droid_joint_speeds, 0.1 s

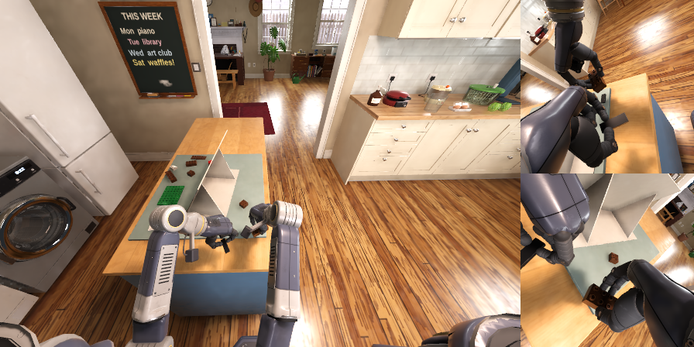R joints 103 -40 -106 101 -19 -78 -35, 473 -2 973, 0 0 -100, 88 48 0, 25, tips 15 27 124, 25 67 125, 5 67 125, -10 43 56, -22 42 51. L joints 25 14 -25 109 39 -99 -49, 413 118 974, 0 0 -100, -46 89 0, 5, tips 18 -32 107, 18 -59 108, 6 -45 63, -10 -43 57, -22 -42 51. Torso joints 684. Base. Camera 117 -2 1554, 75 -1 -66, -1 -100 0

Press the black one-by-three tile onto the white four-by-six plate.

[-0.01, 0.01, 0.01, 0.03, 0.02, -0.01, -0.01, 0.89, 0.000, 0.000, 0.000, 0.000, 0.000, 0.000, 0.000, 0.000, 0.000, 0.000, 0.000, 0.000, 0.000, 0.000, 0.000, -0.01, -0.01, -0.01, 0.02, -0.01, 0.00, 0.02, 1.00, 0.000, 0.000, 0.000, 0.000, 0.000, 0.000, 0.000, 0.000, 0.000, 0.000, 0.000, 0.000, 0.000, 0.000, 0.000, 0.000, -0.044, 0.180, -0.15]
